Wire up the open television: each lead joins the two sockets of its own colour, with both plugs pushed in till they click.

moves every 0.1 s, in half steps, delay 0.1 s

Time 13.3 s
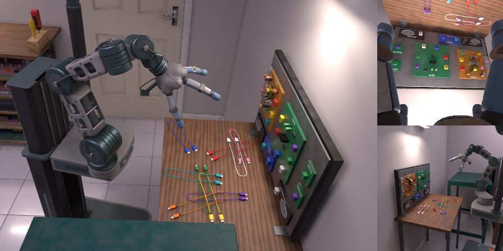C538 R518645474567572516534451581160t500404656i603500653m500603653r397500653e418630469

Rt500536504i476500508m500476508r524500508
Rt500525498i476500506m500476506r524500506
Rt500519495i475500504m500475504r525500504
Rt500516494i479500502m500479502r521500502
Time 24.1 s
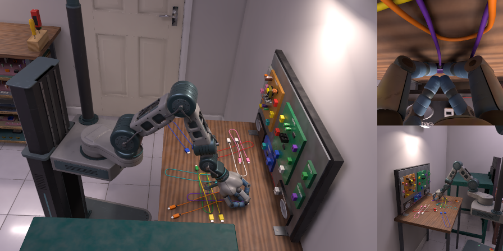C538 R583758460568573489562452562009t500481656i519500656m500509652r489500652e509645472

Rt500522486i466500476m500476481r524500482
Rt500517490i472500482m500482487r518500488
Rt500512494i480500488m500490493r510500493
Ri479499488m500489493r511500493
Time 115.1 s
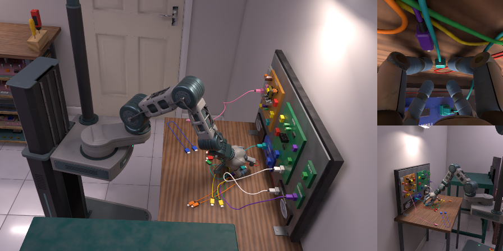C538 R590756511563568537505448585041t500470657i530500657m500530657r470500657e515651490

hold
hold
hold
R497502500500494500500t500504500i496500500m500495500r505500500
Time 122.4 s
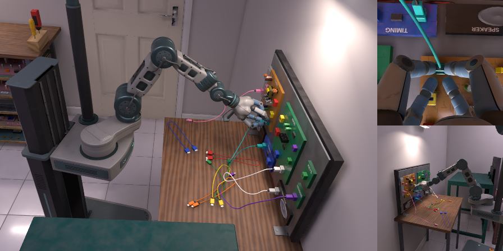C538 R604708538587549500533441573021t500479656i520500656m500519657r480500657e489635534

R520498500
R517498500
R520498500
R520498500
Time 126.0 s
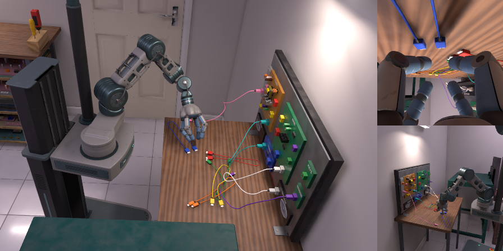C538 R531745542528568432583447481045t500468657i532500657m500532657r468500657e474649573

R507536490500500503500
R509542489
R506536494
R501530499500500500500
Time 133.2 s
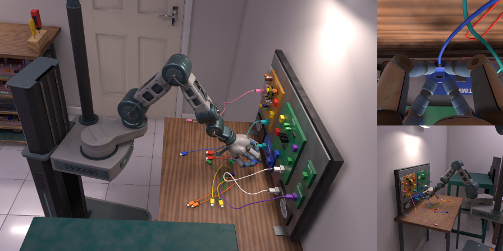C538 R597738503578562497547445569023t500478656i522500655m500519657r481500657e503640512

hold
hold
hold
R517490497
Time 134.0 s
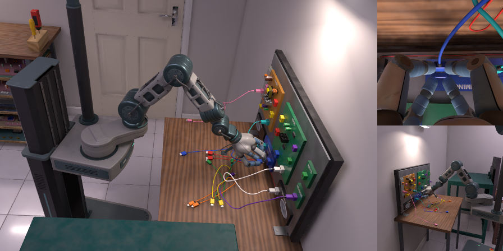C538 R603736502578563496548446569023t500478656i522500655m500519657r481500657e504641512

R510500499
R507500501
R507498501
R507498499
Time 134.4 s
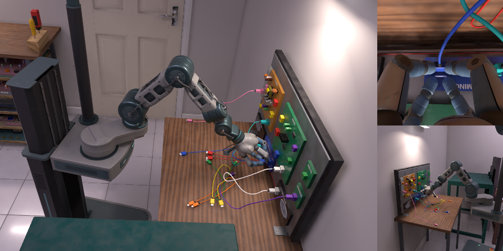C538 R605735502578563496548446569023t500478656i522500655m500519657r481500657e506642512

R508498500
R511498500
R514496500
R517496500
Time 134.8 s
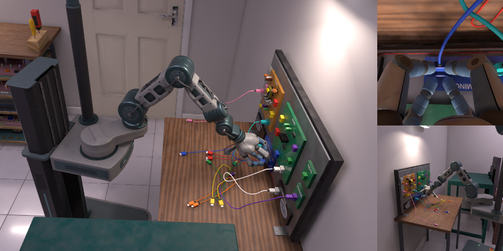C538 R606735502577563496548446569023t500478656i522500655m500519657r481500657e506642512

R520496500
R523498500
R525498500
R527500501
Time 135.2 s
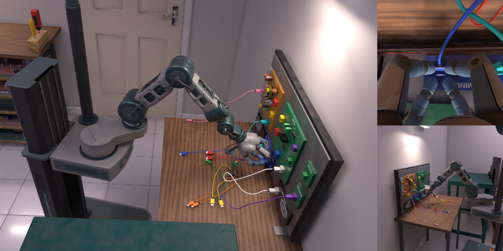C538 R606735502576564496549447569023t500478656i522500655m500519657r481500657e507642512

R528498500
hold
Rm500503502r498500501
R517498500m500505503
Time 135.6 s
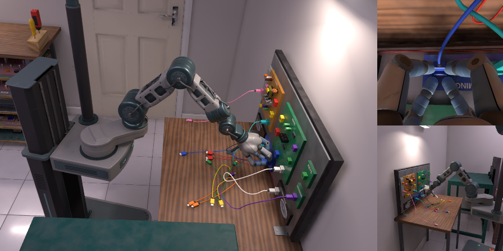C538 R608735502577564496548446569021t500477656i522500655m500518656r481500657e508643512

Rm500507505r497500502
Rm500510505r496500502
R511500500t500514493i477500487m500505502r498500501
R501500501500500497500t500500499i501500500m500501499r500500499
R497502500t500498500i502500500m500503499r498500500
R496502501t500496500i504500500m500505500r495500500
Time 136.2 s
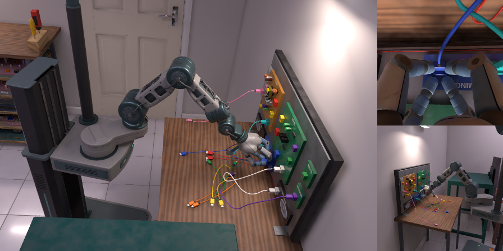C538 R608735502577563496548446569022t500476656i523500655m500517657r481500657e507643512

R480500500t500491500i510500500m500515500r486500500
R455490500t500489501i513500501m500514501r487500500
R434474498t500491501i511500502m500511501r490500500
R424458497t500498501i503500502m500506501
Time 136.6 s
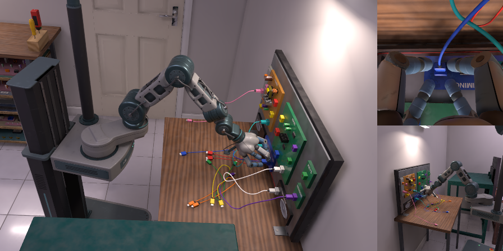C538 R605735502577563496548446569037t500470656i529500655m500526656r473500657e504640512

R419456498508506506500i499500501
R419460504520514514500r499500500
R428472510531522523500
R445486513537528528500
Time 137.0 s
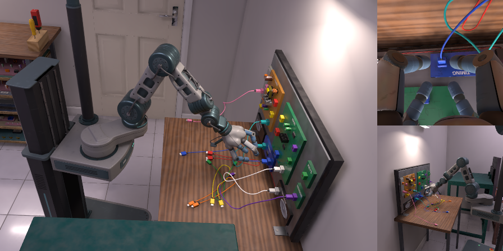C538 R589727502576565496551444566050t500465657i535500657m500534657r467500657e489631514

R458496514541530530500
R463502514541532530500
R465504513540534531500
R467504515537534531500
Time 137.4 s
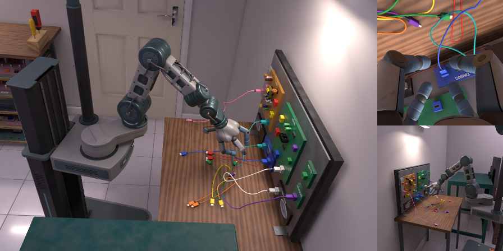C538 R576725505560580503575443534049t500465657i535500657m500534657r466500657e482628516

R467506515532536533500
R466508517531538534500
R466508517528540534500
R466506514523540534500e513506504
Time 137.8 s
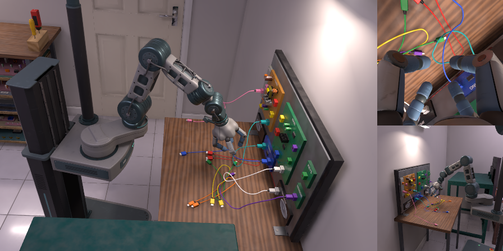C538 R569726508544589510589455503050t500465657i535500657m500534657r466500657e482628515

R465506515518540535500
R465508518515540538500
R467508515510542538500
R467508515507544538500
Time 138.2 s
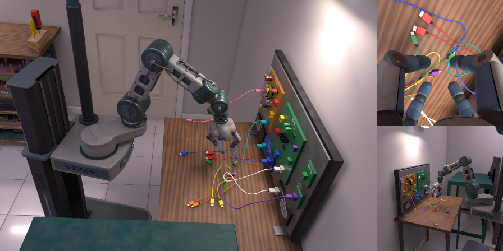C538 R560728512521597515593485466050t500465657i535500657m500534657r466500657e485630515

R466508520503544537500
R465508518500546537500
R465508518496546535500
R465508518490544535500
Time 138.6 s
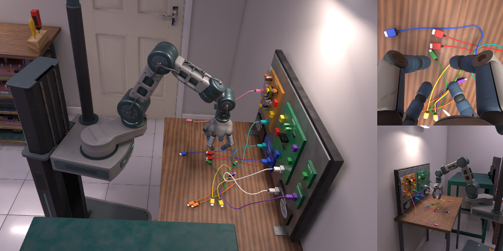C538 R552729516499599514578509438050t500465657i535500657m500534657r466500657e490632516

R465508518486544534500
R466508517483544534500
R465508518479542532500
R466508520474542531500
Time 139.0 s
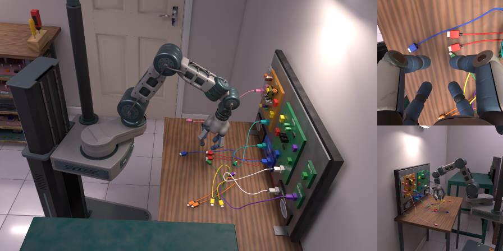C538 R544731519478597509549519415050t500465657i535500657m500534657r466500657e495635519

R466510520470540530500
R465510518467540527500
R465510518465538524500
R465508521460536523500
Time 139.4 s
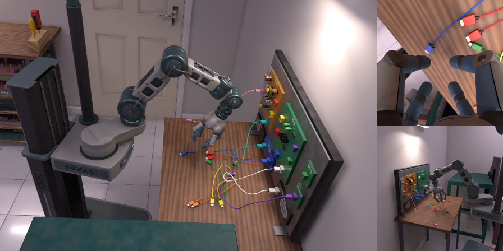C538 R536733523459591499518507402050t500465657i535500657m500534657r466500657e500639525

R466510520458534520500
R466512520456532518500
R465516518455532517500
R466526517453532518500
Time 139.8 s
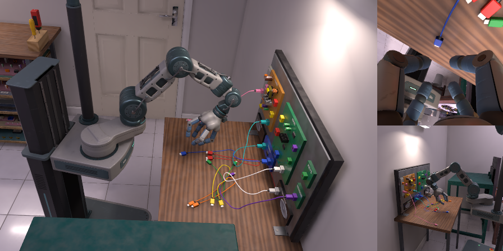C538 R529735527444582486493478403050t500465657i535500657m500534657r466500657e505644533

R472538514460526517500
R479550510472518511500
R486544506486510506500
hold
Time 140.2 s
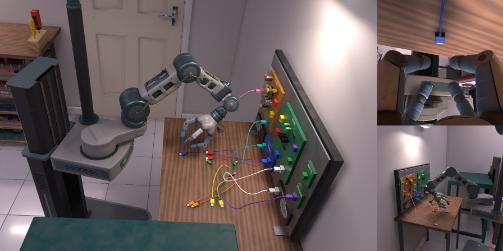C538 R522742530432569476479451416050t500465657i535500657m500534657r466500657e513653540

R500504500500500500500
hold
hold
R493518496
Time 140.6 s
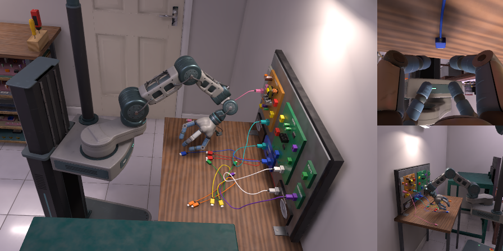C538 R521745530431568476478448417050t500465657i535500657m500534657r466500657e514656541

R484536493
R486542494
R492536497499498499500
R497530497
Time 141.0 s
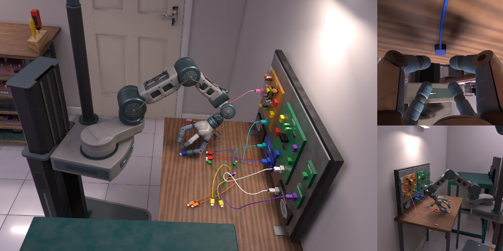C538 R519751529431568476478448417050t500465657i535500657m500534657r466500657e514659542

R499524499
R500514500
hold
hold
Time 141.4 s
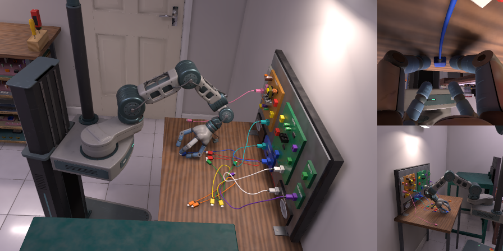C538 R519756529431568475479448417049t500466657i534500657m500534657r466500657e514662543

R501502499t500505500i495500500m500494500r505500500
R501504499t500506498i491500497m500490497r509500497
R500506500t500521491i469500485m500468484r531500485
R500504500t500532481i453500468m500453467r547500468
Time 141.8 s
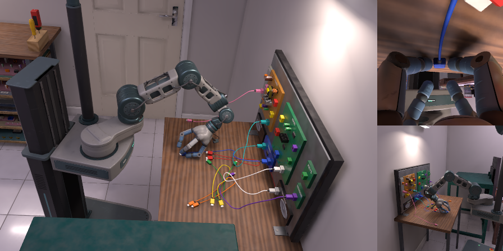C538 R519756529431568475479448417041t500470657i530500657m500530657r470500657e515662543

R500504500t500532479i455500465m500456464r544500465
R500504500t500531481m500472478r528500478
R499508499t500528483i460500468
hold
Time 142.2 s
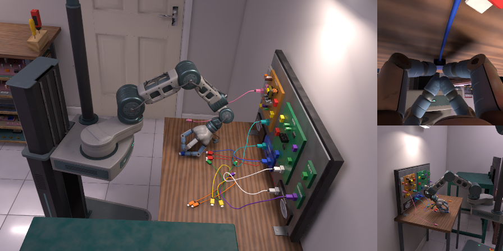C538 R519756529431568475478448417010t500479652i519500652m500507646r491500647e515662543

R499512499m500473477r528500477
hold
hold
R499514499
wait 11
Rt500526486i460500467m500509507r493500506
hold
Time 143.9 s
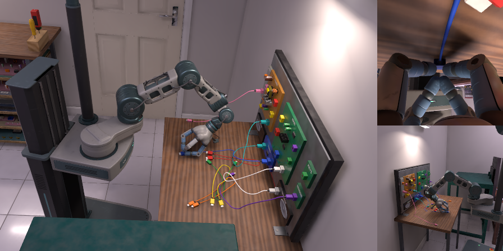C538 R519756529432569475478449417010t500479652i519500653m500508648r491500648e514662543

Rr493500506
Rm500508506r493500506
hold
hold
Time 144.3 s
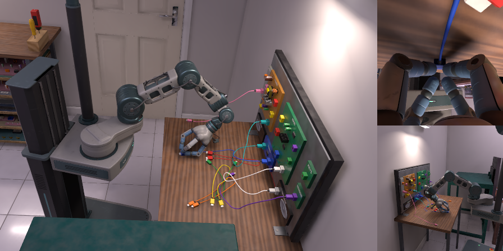C538 R519756529432569476478449417019t500479653i519500653m500517656r482500656e514662543

hold
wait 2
R500510500t500514494i477500486
R500506500t500500499i500500499
R500504500t500498500i502500500m500502500r498500500
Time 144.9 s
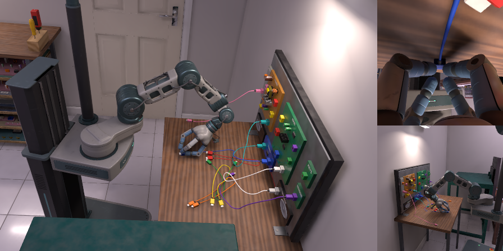C538 R519756529432569476478449417022t500479653i519500653m500520658r480500658e514662543

R499504499t500495500i504500500m500505500r495500500
Rt500496501
R499502499i504500501m500503500r497500500
Rt500497501i504500501
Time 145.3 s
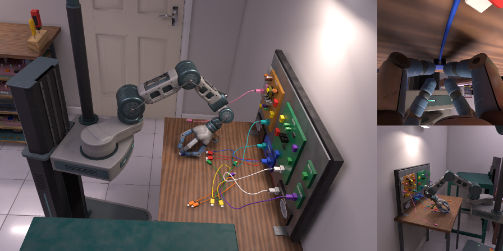C538 R519756529432569475478448417029t500476653i521500652m500524658r476500658e515662543

Ri504500502
hold
Ri503500501
hold
hold
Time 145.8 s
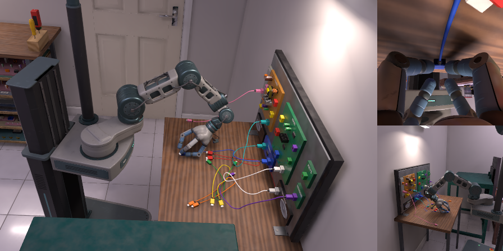C538 R519756529432568475479448417031t500474653i525500654m500524658r476500658e515662543

R499500499500506500500i500500499
R499500499500512500500i498500500
R499502499
R497502500i498500500
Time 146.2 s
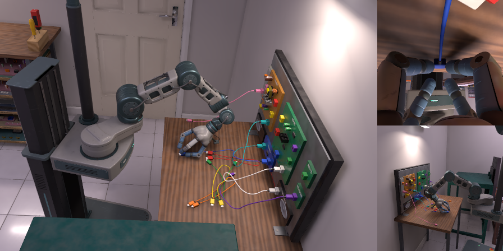C538 R519756529431568478475448418032t500474653i525500654m500524658r476500658e514662542

R497502500
R496502499
R497502500i499500499
Rt500501500
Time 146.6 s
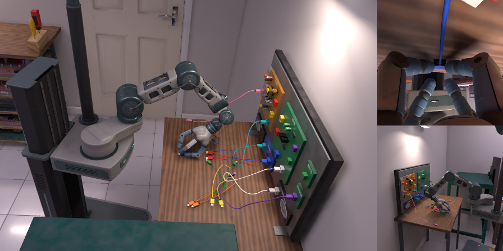C538 R518757529430568479474448418032t500474653i524500654m500524658r476500658e514662542

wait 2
Rt500493503i507500502m500510500r490500500
Rt500488504i511500504
Rt500486504i514500504
R500500500t500491503i506500503
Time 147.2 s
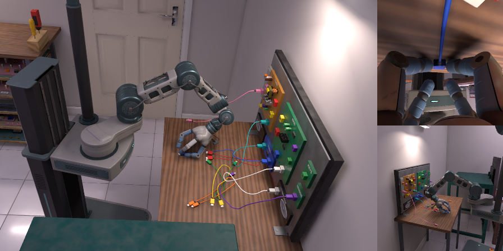C538 R518757529430568479474448418038t500471655i526500654m500528658r472500658e514663542

Rt500491503i504500502
R500502500t500491503i503500502
Rt500490503i504500502
Rt500489503
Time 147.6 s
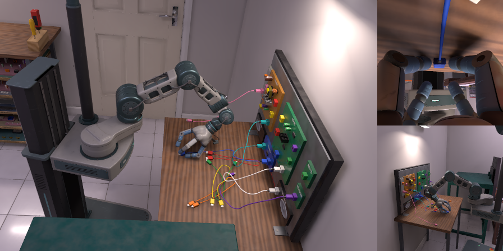C538 R518756529430568479474448418048t500467657i533500657m500534658r466500658e514662542

Rt500489502
Rt500489502i504500501
Rt500488502
Rt500488502
R500504500500500500500t500488502
Rt500499503i497500501m500494500r506500500
R499508501500506500500t500509501i490500500
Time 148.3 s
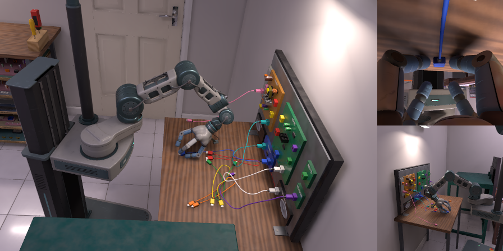C538 R518756529430568479474448418051t500465657i534500658m500534658r466500658e514662542

R496510501500510500500t500510501i494500500m500494500r506500500
R496510499t500506500i493500500m500494500r506500500
R499506499i498500499m500497499r503500499
Rt500510495i482500492m500482492r518500492
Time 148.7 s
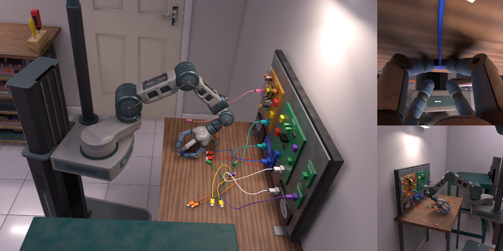C538 R518757529429568482471449419035t500474658i526500657m500528658r472500658e513663541

R500506500t500520489i469500482m500469482r531500482
Rt500522488i466500479m500468480r532500480
Rt500516492i475500486m500486492r514500492
R500502500t500511496i481500491m500497499r503500499
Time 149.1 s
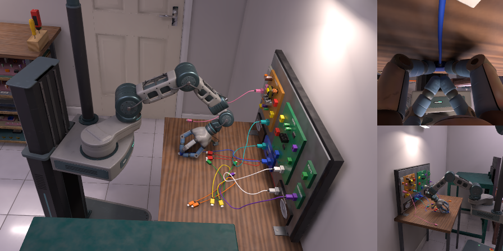C538 R518757529429568482471449419014t500477656i523500656m500510650r491500650e514663541

Rt500506498i488500495m500504503r496500503
R500504500i487500494m500502501r498500501
Rt500508496i485500493m500499499r501500499
R500506500t500510495i483500491m500496497r505500497
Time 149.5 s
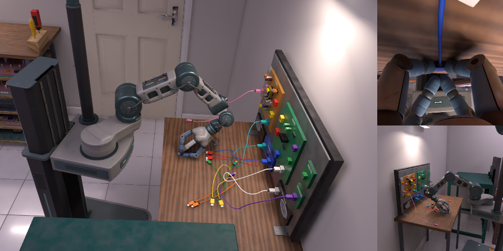C538 R518757529429568482470448420016t500477656i523500656m500512651r488500651e514663541

Rt500511495i481500490m500494496r506500496
Rt500514494i477500488m500491495r509500495
R501506499t500517491i471500483m500486491r514500491
Rt500518491i470500483m500485491r514500491
Rm500486491
Ri471500483m500487492
hold
R500506500
hold
Rt500517492i472500484m500488492r512500492
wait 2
Rt500515494m500509507r491500507
hold
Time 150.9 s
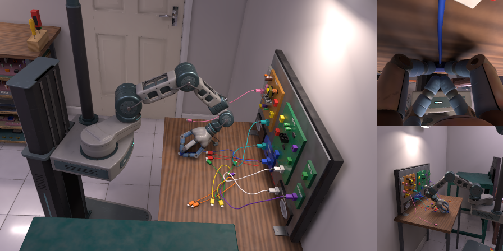C538 R518758529429568482470448420013t500477655i522500656m500509650r491500650e514664541

Rm500509506r491500506
Rt500515493m500506503r494500503
hold
hold
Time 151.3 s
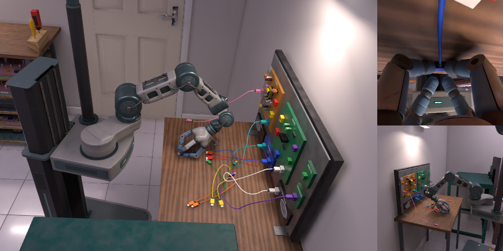C538 R518758529429568482470449420021t500477656i522500656m500518656r483500656e514664541

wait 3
R501476499
R504446496501496499500
R514426489507484496500
R525426477514470492500
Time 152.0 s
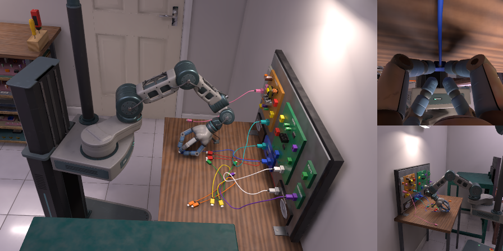C538 R518754529430569482471449419024t500477656i522500656m500520657r480500657e512660541

R538446470518458490500
R541468468523452489500
R542486466523450489500
R544494465521452487500
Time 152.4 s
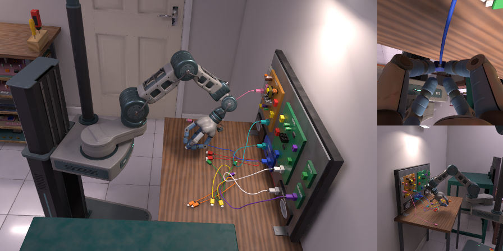C538 R526741523442577473492462408024t500477656i522500656m500520657r480500657e509648536

R544496465520450486500
R544494468520450486500
R542494469518448487500
R542494469516448487500
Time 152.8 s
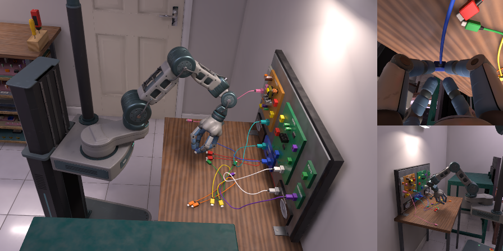C538 R535740516460586468523476406024t500477656i522500656m500520657r480500657e506642531

R542492469514448486500
R542490469513448487500
R542488472510446487500
R542488472509446486500
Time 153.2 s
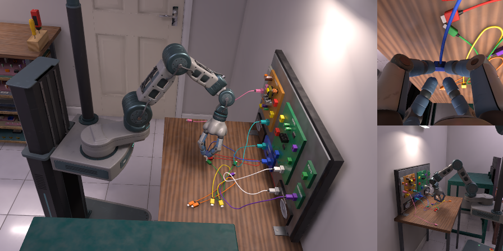C538 R545738509481592466556482419024t500477656i522500656m500520657r480500657e501636526

R540486475506446486500
R538486473506446486500
R540484475503446486500
R538482476501446484500
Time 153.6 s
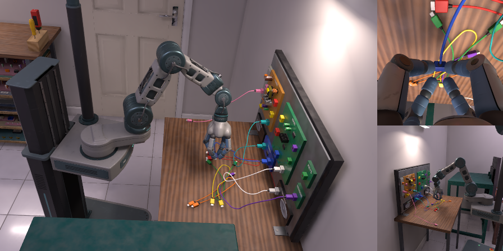C538 R554736504504595468581478446024t500477656i522500656m500520657r480500657e495632520

R537482477499446484500
R535480476497448483500
R534478477494448483500
R533478479493448482500
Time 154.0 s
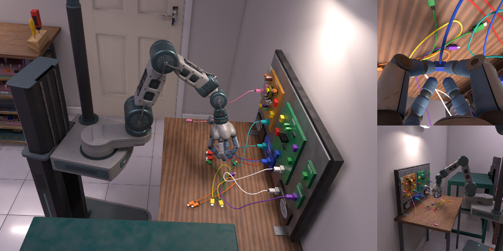C538 R563732499526593473593468481024t500477656i522500656m500520657r480500657e489629513

R528476480492448480500
R528474480490448479500
R527472482486450477500
R525472483483452477500
